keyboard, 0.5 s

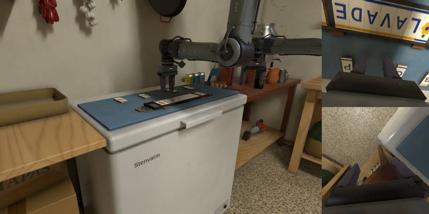R 527 207 1082, 0 100 0, -100 0 2, 94. L 34 220 953, 1 100 0, -79 1 -61, 45. Base. Camera 271, 0 31 95, 100 0 0

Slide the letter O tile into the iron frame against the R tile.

L> a98 f2 s11 e1
